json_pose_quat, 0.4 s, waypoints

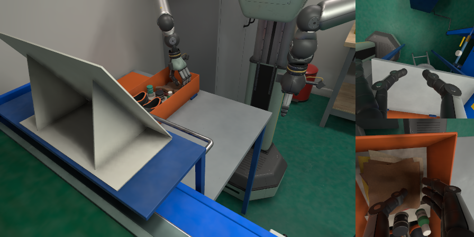R 385 -303 79, 1 17 -99, 0 99 17, 30, tips 0 -24 145, 23 23 146, 0 23 147, -23 23 146. L 482 244 185, 0 -1 -100, 99 14 0, 32, tips 0 26 145, 23 -103 129, 0 -24 147, -23 -103 129. Base. Camera 1274 372 711, -62 -49 -61, -59 80 -5
{"right": {"position": [0.385, -0.303, 0.079], "rotation": [0.003, 0.000, 0.996, 0.085], "gripper": 0.030, "thumb": [0.000, -0.024, 0.145], "index": [0.023, 0.023, 0.146], "middle": [0.000, 0.023, 0.147], "ring": [-0.023, 0.023, 0.146]}, "left": {"position": [0.482, 0.244, 0.185], "rotation": [0.005, 0.654, 0.756, -0.003], "gripper": 0.032, "thumb": [0.000, 0.026, 0.145], "index": [0.023, -0.103, 0.129], "middle": [0.000, -0.024, 0.147], "ring": [-0.023, -0.103, 0.129]}, "base": [0.000, 0.000, 0.000]}

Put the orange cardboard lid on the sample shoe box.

{"right": {"position": [0.385, -0.302, 0.115], "rotation": [0.000, 0.000, 0.996, 0.087], "gripper": 0.047, "thumb": [0.000, -0.033, 0.145], "index": [0.023, 0.032, 0.146], "middle": [0.000, 0.032, 0.147], "ring": [-0.023, 0.032, 0.146]}, "left": {"rotation": [0.005, 0.654, 0.756, -0.004], "ring": [-0.023, -0.102, 0.129]}}
